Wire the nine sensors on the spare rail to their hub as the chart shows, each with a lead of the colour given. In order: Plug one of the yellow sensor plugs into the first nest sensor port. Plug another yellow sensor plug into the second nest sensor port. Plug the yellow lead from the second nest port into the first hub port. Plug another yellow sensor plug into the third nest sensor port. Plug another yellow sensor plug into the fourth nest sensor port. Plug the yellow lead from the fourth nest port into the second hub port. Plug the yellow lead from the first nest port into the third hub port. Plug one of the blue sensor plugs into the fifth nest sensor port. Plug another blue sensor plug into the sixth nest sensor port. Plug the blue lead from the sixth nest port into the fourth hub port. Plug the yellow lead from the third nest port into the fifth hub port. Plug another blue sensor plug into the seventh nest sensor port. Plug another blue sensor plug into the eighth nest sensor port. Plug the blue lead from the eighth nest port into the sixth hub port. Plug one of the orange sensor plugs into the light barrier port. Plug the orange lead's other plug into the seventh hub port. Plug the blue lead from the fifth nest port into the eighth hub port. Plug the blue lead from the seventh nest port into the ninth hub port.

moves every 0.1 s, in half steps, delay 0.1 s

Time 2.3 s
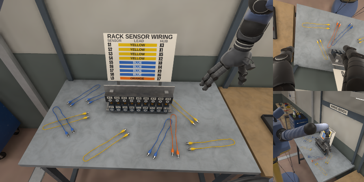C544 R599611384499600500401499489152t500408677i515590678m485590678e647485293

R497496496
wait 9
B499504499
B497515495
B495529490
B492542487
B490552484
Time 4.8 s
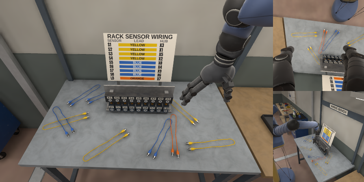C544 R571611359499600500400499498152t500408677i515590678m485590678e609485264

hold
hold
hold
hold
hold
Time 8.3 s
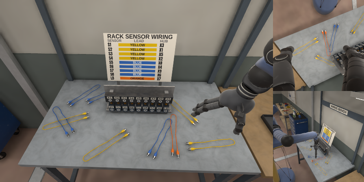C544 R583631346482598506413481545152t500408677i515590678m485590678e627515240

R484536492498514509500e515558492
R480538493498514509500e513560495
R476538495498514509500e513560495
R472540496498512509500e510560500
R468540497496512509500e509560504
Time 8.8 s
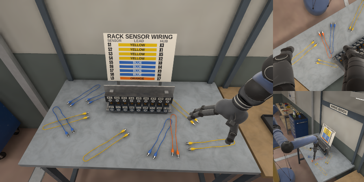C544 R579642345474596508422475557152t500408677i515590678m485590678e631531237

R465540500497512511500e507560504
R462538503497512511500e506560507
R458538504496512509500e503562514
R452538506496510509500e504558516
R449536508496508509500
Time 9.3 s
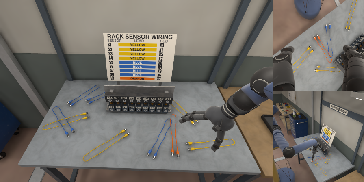C544 R570653345466594507432470567152t500408677i515590678m485590678e633548239

R445536509494508510500
R443534510494508510500
R439532511494508508500e497552532
R437530513496506507500e494548534
R426530518494506508500e492550541
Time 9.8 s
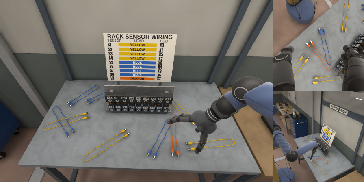C544 R556663348459591505439468573152t500408677i515590678m485590678e633563245

R426530516494506508500e490548544
R430522515495504505500e490538542
R429520513495502505500e487540546
R428516516495502505500e485538549
R428516516493502504500e484534551
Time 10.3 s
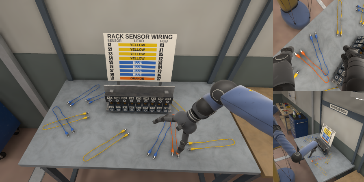C544 R537671353453588502444469577152t500408677i515590678m485590678e630575258

R426514516495502503500e481530556
R428510516495502503500e480524554
R429510513494500501500e479522557
R429506513496500499500e477518559
R431504513496500499500e476510561
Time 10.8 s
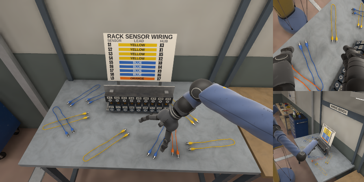C544 R518675358451587497446472580152t500408677i515590678m485590678e624583274

R433502512496498499500e475508560
R435502512496498499500e473506560
R437502511495498497500e473500560
R441498510497498495500e472498560
R443496510497498495500e471494559
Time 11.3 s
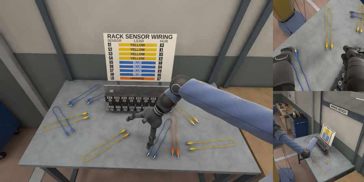C544 R500677361452587492445477580152t500408677i515590678m485590678e617585291

R444496507497498495500e471492557
R449496508498498492500e471486557
R452496507498498492500e470482555
R456496507498498492500e470478553
R461494508500500492500e469476551
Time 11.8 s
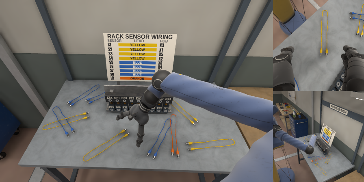C544 R487676364457590489442482580152t500408677i515590678m485590678e608583308

R463494507500500490500e467478551
R466492506500498490500e467474549
R469492508500498490500e468468547
R473492507502498489500e469470543
R477494508502500489500e469468541
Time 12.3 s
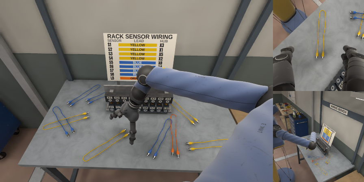C544 R478676366465593488440488579152t500408677i515590678m485590678e599575322

R481492507502500489500e470462538
R482492509502500489500e470466536
R483490508503500489500e469466534
R487490507503500489500e471462532
R490490509503500489500e470466530
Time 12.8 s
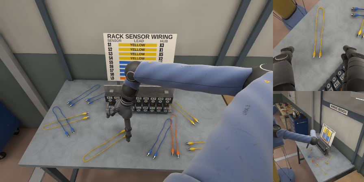C544 R473674369474596490439492579152t500408677i515590678m485590678e590566332

R492490508502500489500
R494490508503500489500
R498494507503500489500e473460525
R498490509504500491500
R497488511504502491500e476456520
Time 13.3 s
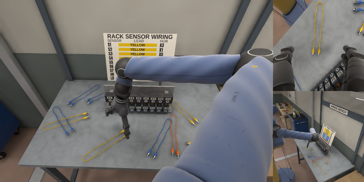C544 R473673372483598492439496579152t500408677i515590678m485590678e582557340

R500490508504502491500e475464516
R500488508504502491500e475464516
R503492505502500491500e479476513
R502486510504500493500e482472511
R502492508504502493500e480480511
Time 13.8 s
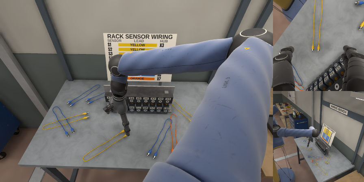C544 R473671375491599495440498580152t500408677i515590678m485590678e576547345

R501490506502502493500e482480511
R501490506502500493500e487482507
R501492504502500493500e485484508
R503492503503502495500e489486505
R501490504503502495500e495484503
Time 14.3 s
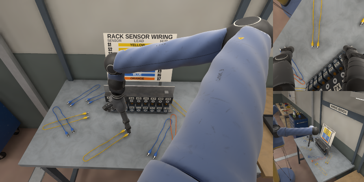C544 R474669377497600498440500580152t500408677i515590678m485590678e571541347

R502494501e491492504
R500494502501500498500e496494501
R500496502501500498500e498494500
hold
hold
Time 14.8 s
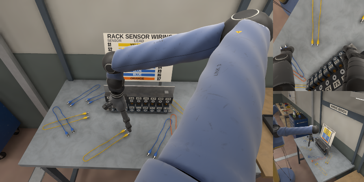C544 R476669378499600500441500581152t500408677i515590678m485590678e569538348

hold
R498496499
hold
R495494497
R495494495
hold
R498496499
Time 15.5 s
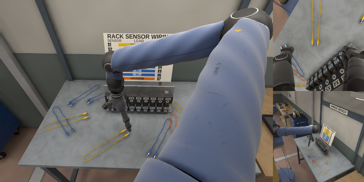C544 R475668378500600500441500581152t500408677i515590678m485590678e568537348

hold
hold
R500504498t500507500i500494500m500494500
R502510500t500512500i500488500m500488500
R502512501t500511500i500489500m500489500
R500514502t500509499i500490499m500490499
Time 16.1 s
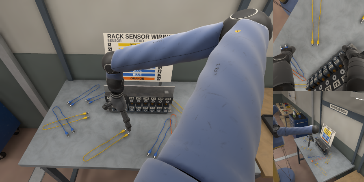C544 R475669379500600500441500581146t500415677i515583679m485583679e569538348

R502518501t500507500i500489500m500489500
R503520503t500506500i500489500m500489500
R504524507t500506500i500488500m500488500
R506528507t500507500i500489500m500489500
R505530505t500507500i500489500m500489500
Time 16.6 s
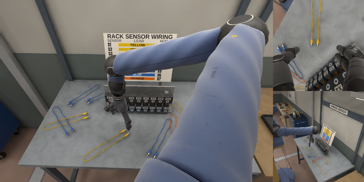C544 R477675380500600500441500581116t500428677i515566678m485566678e569542349

R505530505t500508500i500488500m500488500e499518502
R506530507t500508500i500488500m500488500
R508530506t500509500i500488496m500488496
R506528507502500500500t500509500i500488490m500488490
R505528505t500509499i500487483m500487483
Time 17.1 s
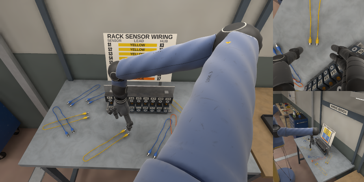C544 R479684382500600500441500581086t500440677i515548677m485548677e568547350

R505524505t500509499i500489486m500489486
R505520503t500511493i500490492m500490492
R502516501t500512488i500490497m500490497
R500514502t500513484i500494499m500494499
R501510504t500512488i500495500m500495500
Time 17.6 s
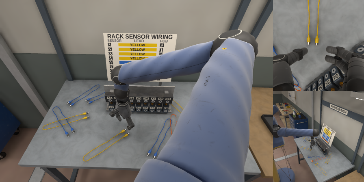C544 R481690384500600500441500581050t500457670i515529660m485529660e568551350

R500508502t500509494i500495500m500495500e498504500
R500504500t500507498i500496500m500496500
R500500498t500505500
Rt500505500
hold
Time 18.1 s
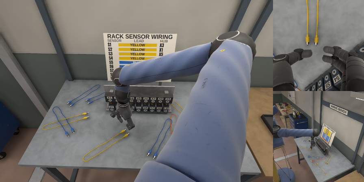C544 R481693385500600500441500581028t500471658i515522660m485522660e568552350

Rt500506498i500496499m500496499
Rt500501500i500499500m500499500
Rt500504499i500496499m500496499
Rt500500501i500502501m500502501
hold
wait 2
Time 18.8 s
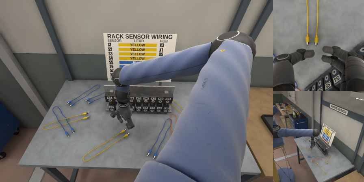C544 R481693385500600500441500581022t500477658i515521660m485521660e568552350

R489502497t500493500i500507500m500507500
R478506495t500486503i500516504m500516504
R474508494t500483510i500523516m500523516
R472508494t500482517i500515515m500515515
R474508494
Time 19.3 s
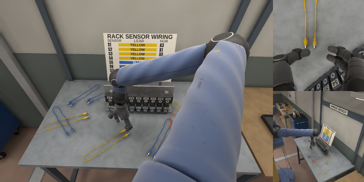C544 R477695384500600500441500581057t500461665i515541671m485541671e565554352

R475508492i500503504m500503504
R478512493500500498500
R482516494
R487518497e490514509
R493518498e493512506
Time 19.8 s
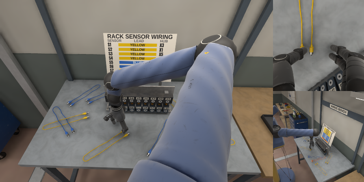C544 R472699383501600500441501581072t500452676i515547678m485547678e559557355

R498512499
hold
R498496499
hold
hold
R498500499500500502500
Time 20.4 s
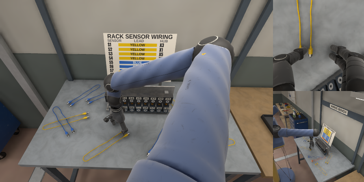C544 R471701383501600500441501581071t500453676i515547678m485547678e558558356

R498504499500502502500
R497506497
R497506497
R498506499
R498496499
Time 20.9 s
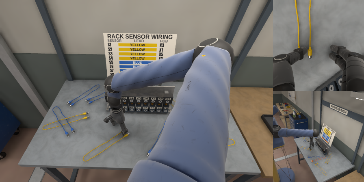C544 R471703384500600500442500581071t500453676i515546678m485546678e559560356

R499496496
hold
hold
hold
hold
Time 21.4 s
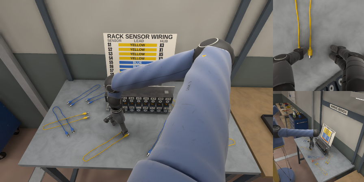C544 R471703383500600500442500582071t500453676i515546678m485546678e559560355

R500502498500498500500t500501498i500498497m500498497
R500508498t500507491i500490485m500490485
R500514498t500511485i500488483m500488483
R498514499t500511485i500489487m500489487
R497512497t500508491i500490495m500490495
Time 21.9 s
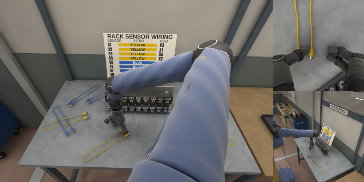C544 R471705383500600500441500581050t500462665i515535663m485535663e559561355

R497510497i500490499m500490499
R497508497t500503499i500494499m500495499
R498504499t500504500i500495500m500495500
R497506497t500505501i500497500
Ri500501500m500501500
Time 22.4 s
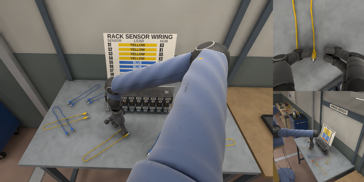C544 R471707383500600499441501581030t500471658i515524660m485524660e558563356

R501506496t500505499i500497498m500498498
Rt500510496i500493497m500493497
Rt500514493i500488495m500488495
Rt500512494i500489496m500489496
Rt500494504i500505503m500504503
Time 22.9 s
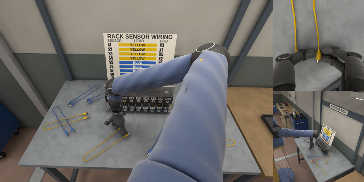C544 R471708383500600500441500581009t500484654i515515656m485516656e558564356

Rt500491506i500509505m500508505
Rt500490506i500510505m500509505
Rt500501502i500501502m500501502
Rt500507500i500495500m500496500
R500504500m500495500
